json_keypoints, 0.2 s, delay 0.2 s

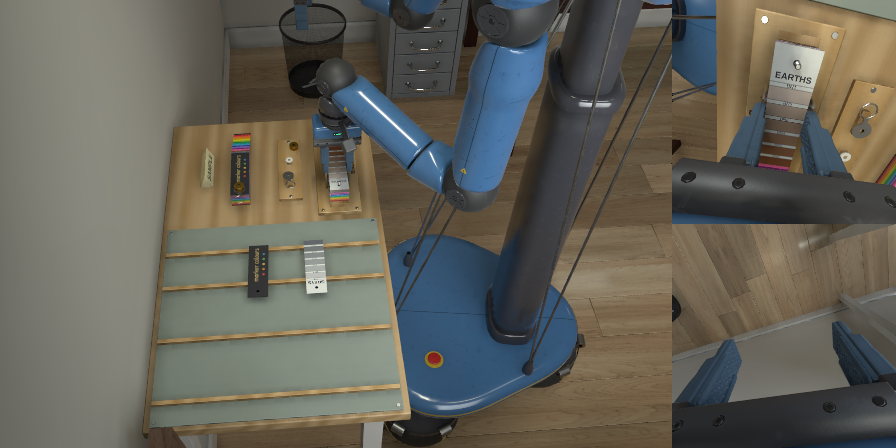R 448 -455 94, 0 0 -100, 0 100 0, 94. L 336 18 47, 0 0 -100, 99 15 0, 38. Base. Camera 260 1079 1121, 5 -64 -77, -100 -6 -1
{"right": {"points": [447.8, -454.7, 213.8, 447.7, -511.7, 93.8, 447.7, -397.7, 93.8]}, "left": {"points": [336.4, 17.4, 167.3, 365.1, 21.8, 47.4, 307.9, 13.4, 47.3]}, "base": [0.0, 0.0, 0.000]}

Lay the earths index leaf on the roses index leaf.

{"right": {"points": [447.9, -454.6, 213.8, 447.8, -511.6, 93.8, 447.8, -397.6, 93.8]}, "left": {"points": [336.6, 17.3, 167.1, 372.7, 22.9, 47.1, 300.6, 12.2, 47.1]}, "base": [0.0, 0.2, 0.000]}
